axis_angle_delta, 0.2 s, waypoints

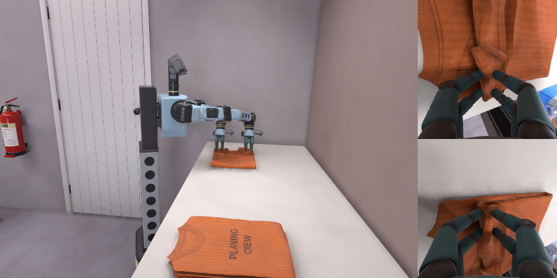R 536 -45 49, -16 -40 -90, -31 -85 43, 14, tips 19 -16 131, 19 15 131, -19 15 131, -19 -15 131. L 353 19 49, -16 -39 -91, -31 -85 42, 15, tips 19 16 131, 19 -15 131, -19 -15 131, -19 15 131. Base. Camera -165 -1599 544, 26 93 -24, 97 -26 1

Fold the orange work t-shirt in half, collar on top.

right position: 0.0 0.0 0.0; gripper: 2.0; thumb: 0.0 -0.3 0.0; index: 0.0 0.3 0.0; middle: 0.0 0.3 0.0; ring: 0.0 -0.4 0.0
left position: 0.0 0.0 0.0; gripper: 2.0; thumb: 0.0 0.2 0.1; index: 0.0 -0.4 0.1; middle: 0.0 -0.4 0.1; ring: 0.0 0.3 0.1
base: 0.0 0.0 0.0
